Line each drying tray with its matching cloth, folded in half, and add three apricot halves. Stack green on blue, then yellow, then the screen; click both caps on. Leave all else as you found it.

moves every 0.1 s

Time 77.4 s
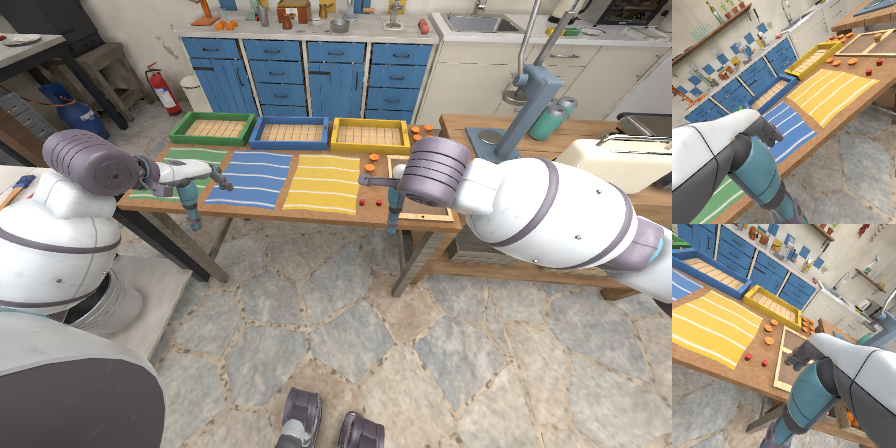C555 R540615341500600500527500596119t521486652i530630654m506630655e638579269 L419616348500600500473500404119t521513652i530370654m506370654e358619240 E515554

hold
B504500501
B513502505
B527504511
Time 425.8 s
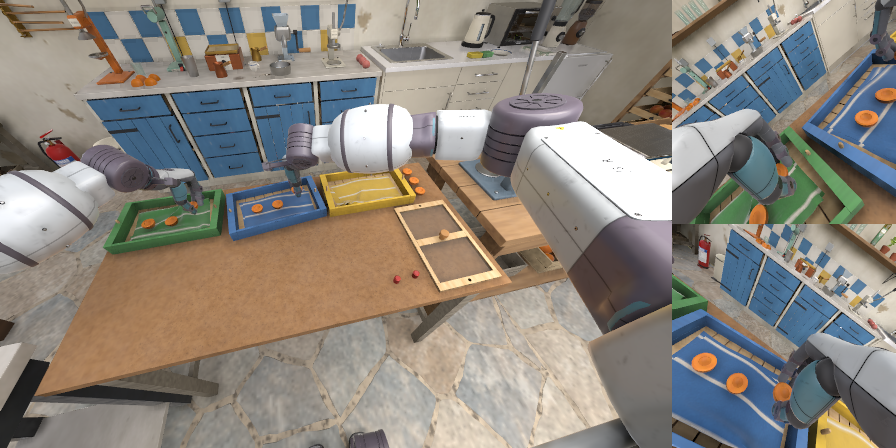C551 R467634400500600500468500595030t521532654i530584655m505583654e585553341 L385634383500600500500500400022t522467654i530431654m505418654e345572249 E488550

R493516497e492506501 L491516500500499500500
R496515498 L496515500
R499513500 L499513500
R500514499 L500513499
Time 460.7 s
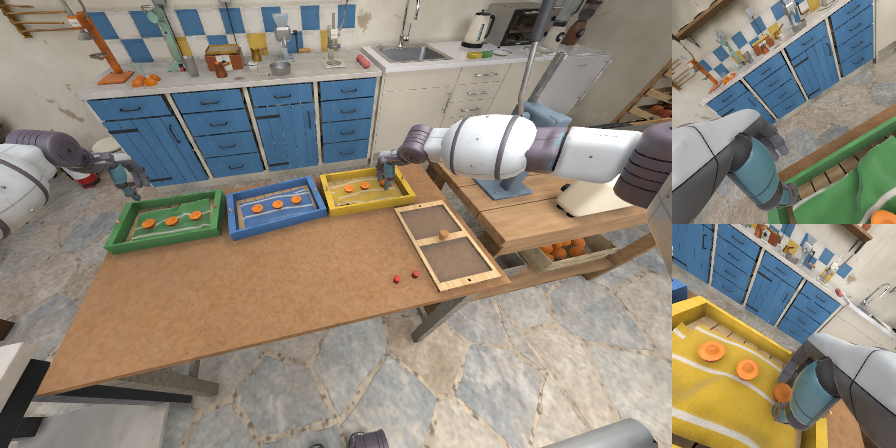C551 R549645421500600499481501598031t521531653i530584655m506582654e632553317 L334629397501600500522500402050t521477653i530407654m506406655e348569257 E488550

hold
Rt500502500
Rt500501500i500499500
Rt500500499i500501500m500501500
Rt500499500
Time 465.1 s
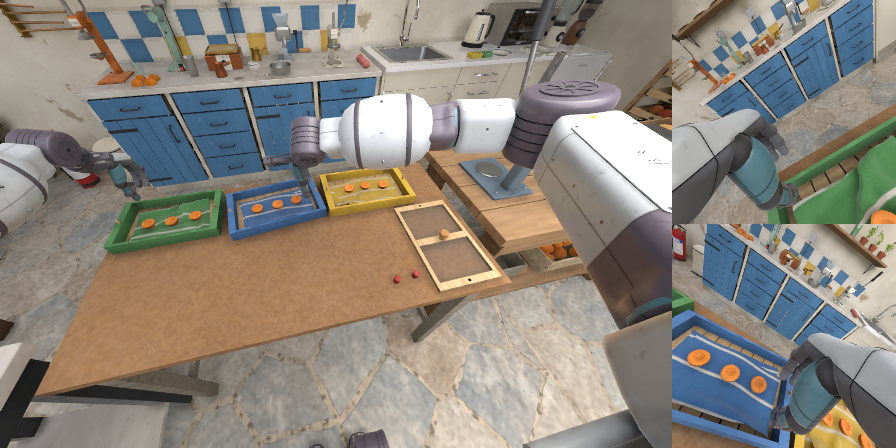C551 R473626392501600500480500598048t521524653i530592655m506592654e590548340 L334628397501600500522500402050t521477653i530407654m506406655e348568257 E488550

R448501479e456504510
R448501480e456505508
R448501480500499500500e454504507
R448501480e453504505
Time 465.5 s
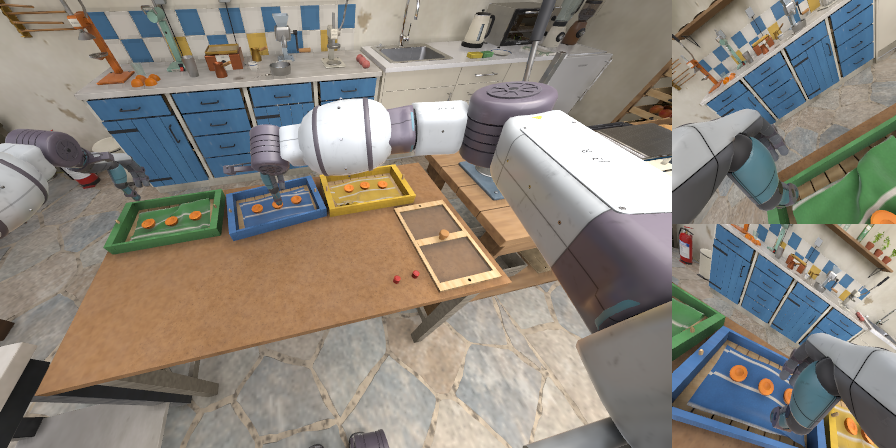C551 R452626384501600500479500598048t521524653i530592655m506592654e571550344 L334628397501600500522500402050t521477653i530407654m506406655e348568257 E488550

R449502480e452504503
R448501480e452504501
R448501480e451504499
R449502480e451505497
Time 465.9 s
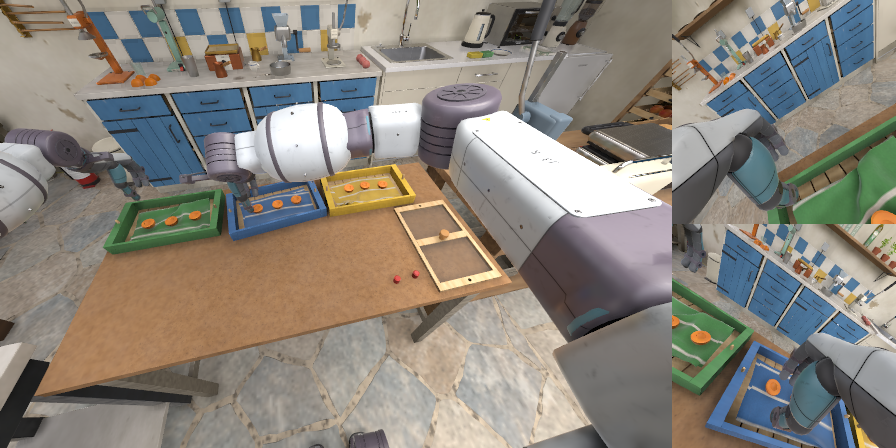C551 R431626376501600500479501598048t521524653i530592655m506592654e551551344 L334628396501600500522500402050t521477653i530407654m506406655e348568257 E488550

R449501480e451503495
R450501480e452505492
R451502481501499501500e453505491
R456502483e458504490
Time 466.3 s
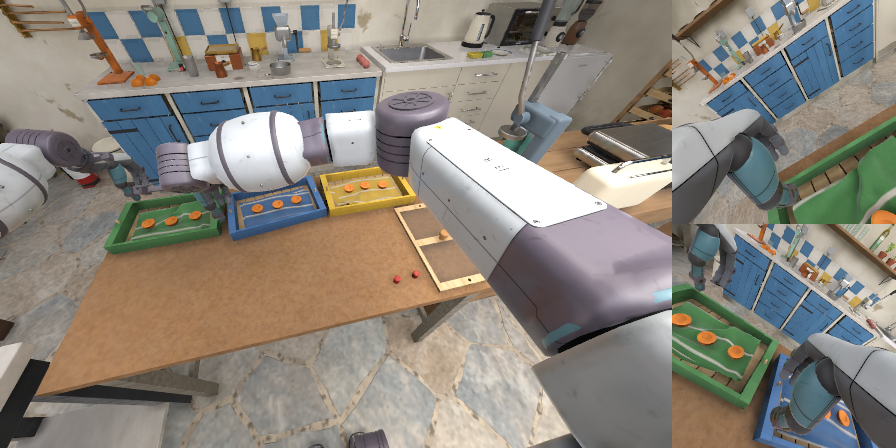C551 R411627369501600500478500598048t521524653i530592655m506592654e532553342 L334628397501600500522500402050t521477653i530407654m506406655e348568257 E488550

R463504485e464507490
R468504488e470513490
R472506489e474523489
R475506490e478528488
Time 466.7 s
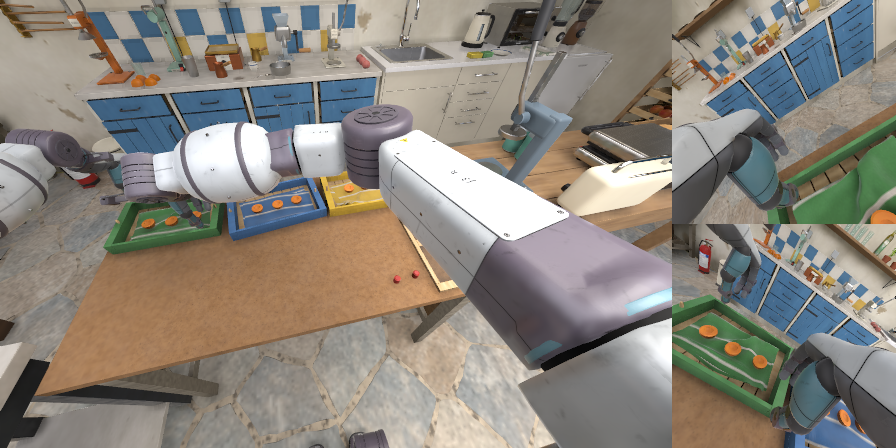C551 R397629363500600500478500598048t521524653i530592655m506592654e519558338 L334628396501600500522500402050t521477653i530407654m506406655e348569257 E488550

R477504492e481526488
R485504494e486517491
R492503496e492508495
R497499499
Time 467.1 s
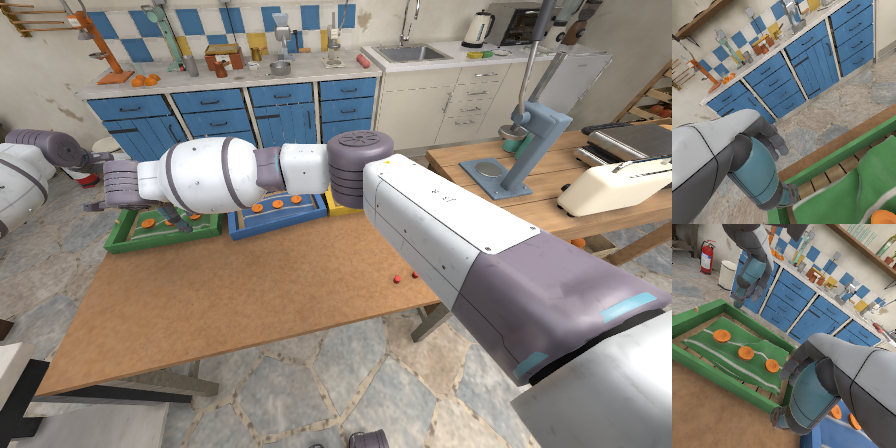C551 R391630361500600500478500598048t521524653i530592655m506592654e513565334 L334628397501600500522500402050t521477653i530407654m506406655e348568257 E488550

hold
hold
hold
hold
R500502500t500505500i500496500m500497500 L500502500t500496500i500503500m500504500
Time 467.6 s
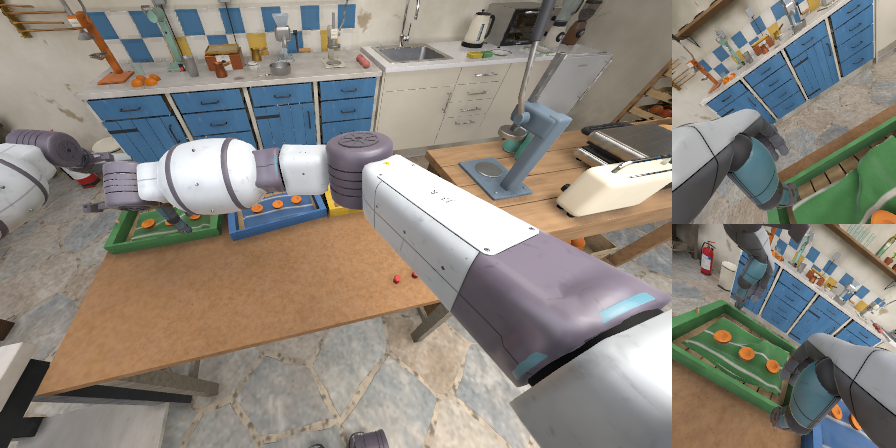C551 R390630361500600500478500598048t521524653i530592655m506592654e513566334 L334629397501600500522500402050t521477653i530407654m506406655e348569257 E488550

R500504500t500506500i500495500m500495500 L499505500t500495500i500505500m500505500
R500509499t500506500i500495500m500495500 L499512500t500495500m500505500
R499513499t500501500i500499500m500499500 L498517500500500501500t500495500i500505500m500505500
R499516499t501503500i500498500m500499500 L498519500t500499500i500501500m500501500
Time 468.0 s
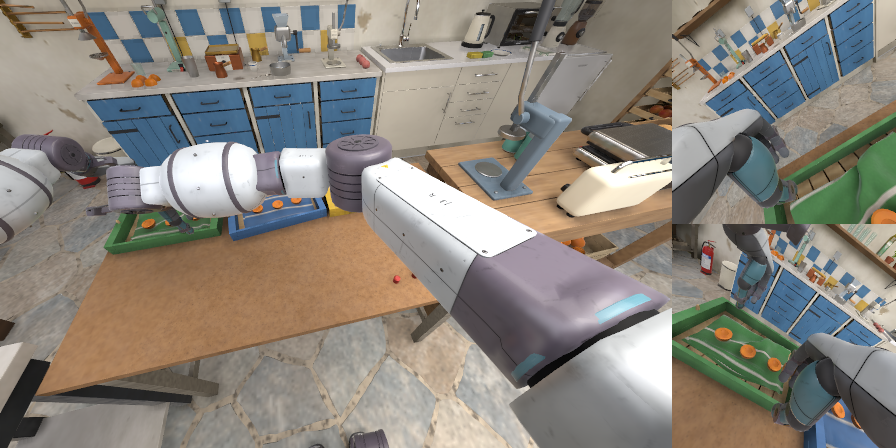C551 R390634361500600500478500598037t521530653i530587655m506587654e512568334 L334633397500600500522500402039t522472653i530412654m506412655e349570258 E488550

R500515499t501500500m500499500 L498518501t500497499i500502499m500501499
R501514499t500501500m500499500 L499516501t500498500i500502500m500501500
R501513499t500503500i500497500m500498500 L500515500t500497499m500502500
R500513500t500501500i500499500m500499500 L500512500
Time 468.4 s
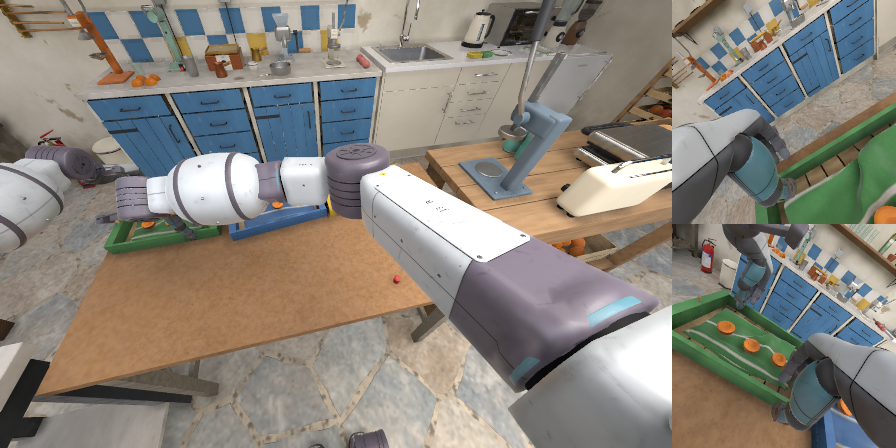C551 R390639360500600500478500598034t522531653i530585655m506586654e512571333 L333639397500600500522500402034t522469653i530415654m506414654e350573258 E488550

R500512500500500499500m500499500e499512496 L500511500t500501500i500499500m501500500
R500510500t500499500i500501500e500514496 L500509500t500501501i499500500m501500500
R500506500e501514496 L500507500i499500500m500500501
Li500501500m499500500
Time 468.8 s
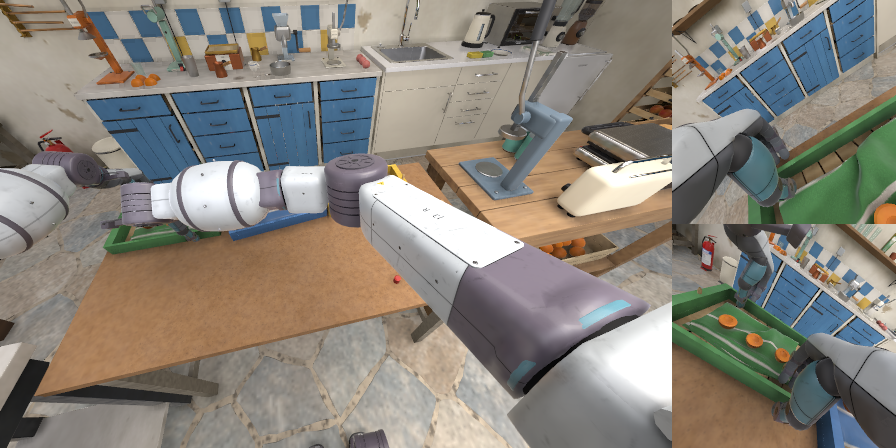C551 R390643360501600500478500598033t522531653i530585655m506585654e512575331 L333643397500600500522500402034t522469653i529415654m506414655e351574259 E488550

Li501500500
L500500499
hold
R500501500
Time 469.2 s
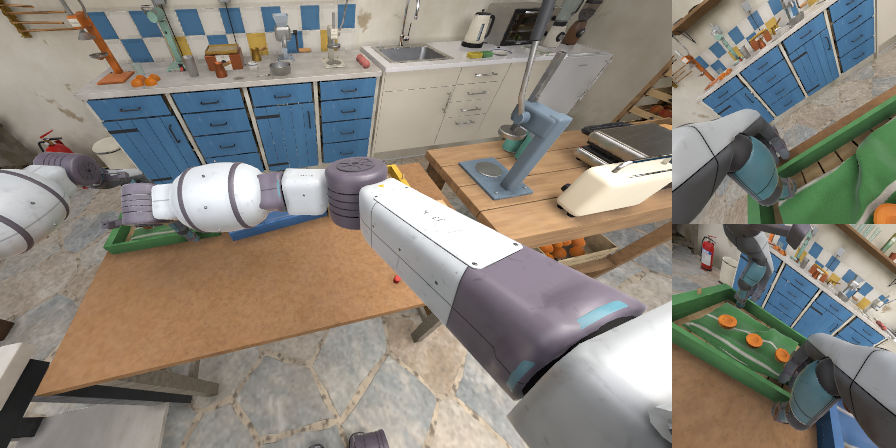C551 R390643360501600500478500598034t522531653i530585655m506585654e512576331 L333643397500600500522500402034t522469653i530415654m505415654e351575259 E488550

hold
Rt500501500i500498500m500499500 Lt500498500i500501500m500502500
Rt500505500i500495500m500495500 Lt500494500i500504500m500505500
Ri500495500
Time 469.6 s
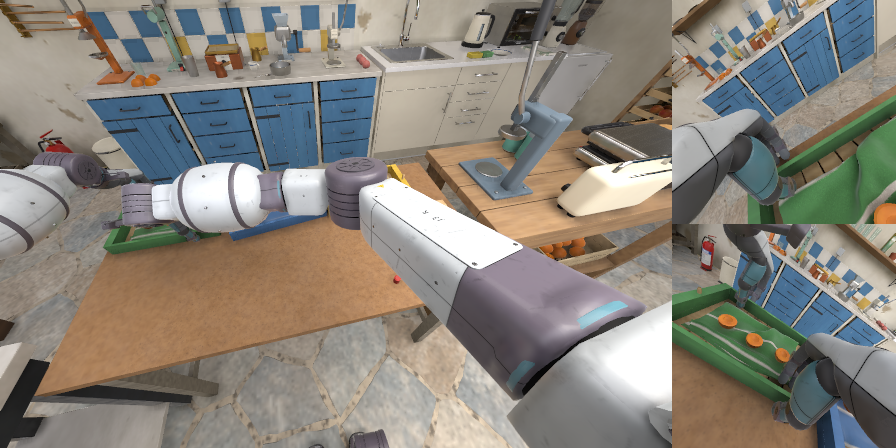C551 R390643360501600500478500598030t522533653i530583655m506584654e512576331 L333643397500600500522500402030t522467654i530416654m505417654e351575259 E488550

Rt500504500i500495500m500495500 Lt500495500i500504500m500505500
Rt500504500i500495500m500495500 Lt500495500i500504500m500505500
Rt500504500i500495500m500495500 Lt500495500i500504500m500505500
Rt499504500i500494500m500495500 Lt499495500i500505500m500505500
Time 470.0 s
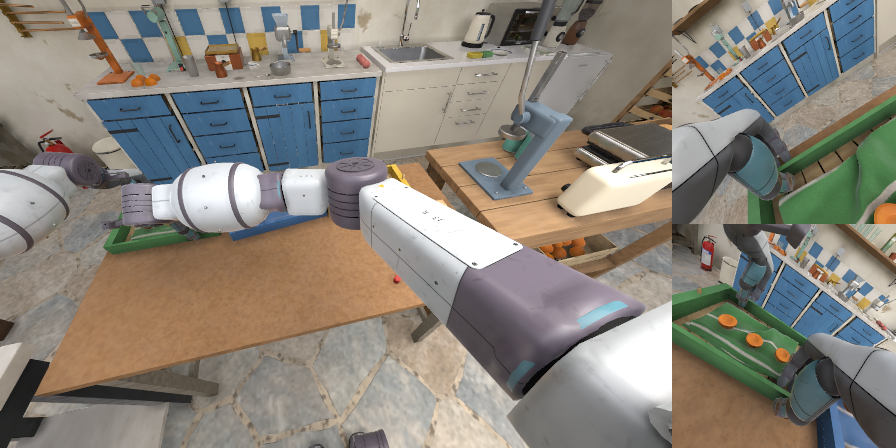C551 R390643360501600500478500598018t522538653i530576655m506577654e512576331 L333643397500600500522500402017t522460654i530422654m505423654e351575259 E488550

Rt499504500i500494500m500495500 Lt499495500i500505500m500505500
Rt500504500i500494500m500495500 Lt500495500i500505500m500505500
Rt500504500i500494500m500495500 Lt500499500i500505500m500505500
Rt500504500i500494500m500495500 Li500505500m500505500
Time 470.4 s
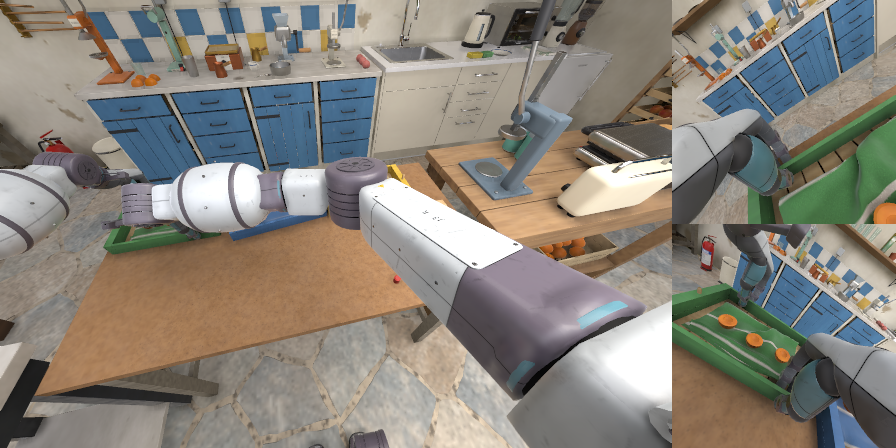C551 R390643360501600500478500598007t521543653i530569655m506571655e512576331 L333643397500600500522500402007t521456654i530428655m505430655e351575259 E488550

Rt500499500i500498500m500495500 Li500505500m500505500
Rt500502500i500497499m500499500 Li500505500m500500499
Rt501511497i500492497m500498498 Lt500497499i500501500m500502499
Rt502520494i499487495m500496497 Lt501488496i499505497m501504498
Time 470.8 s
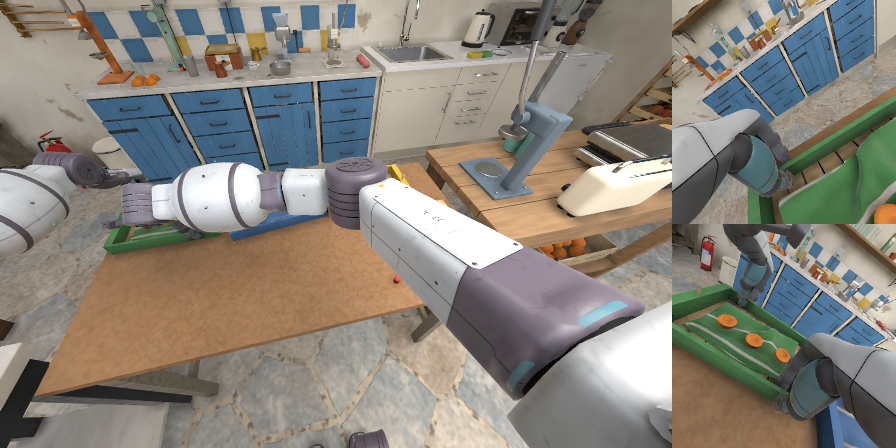C551 R390643360501600500478500598004t521544654i530567655m506568654e512576331 L333643397500600500522500402005t521457654i530431655m505431655e351574259 E488550

Rt503525490i499483493m500493496 Lt502480493i499510495m501507497
Rt503524491 Lt503475491i499515494m501509496
Ri499482493m501492497
hold
Rm501493497
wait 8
R500498500 L500498500
R500497500 L500497500
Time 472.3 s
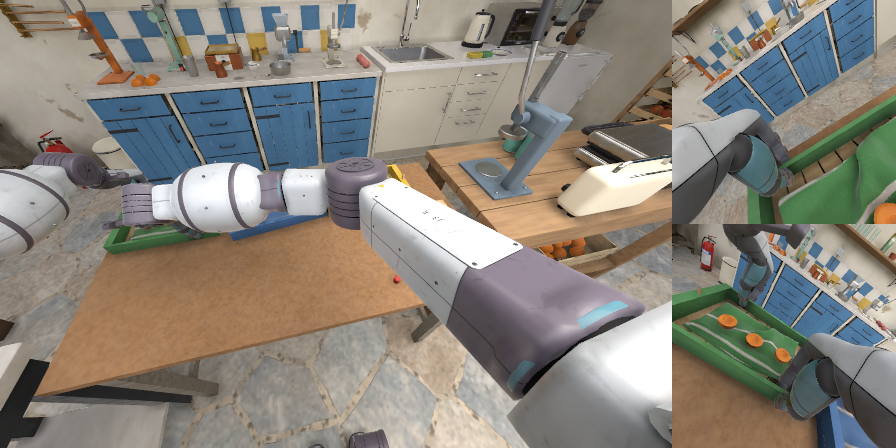C551 R390643360501600500478500598002t521544653i529567655m506568654e512576331 L333643397500600500522500402002t521455653i530432654m506432655e351575258 E488550

R500493500 L500493500
R500490499 L500490500
R500488499 L500488500
R501489499 L500488500
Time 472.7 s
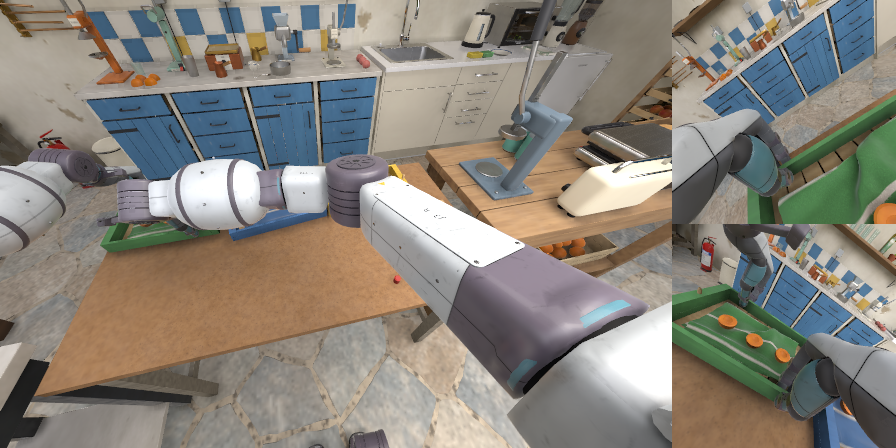C551 R390640360501600500478500598002t521545653i529567655m506568654e512575331 L333640397500600500522500402002t521455653i530432654m506432655e350574258 E488550

R501489500 L500488500
R501489500 L500488500
R500492500 L500491500
R500495500 L500494500
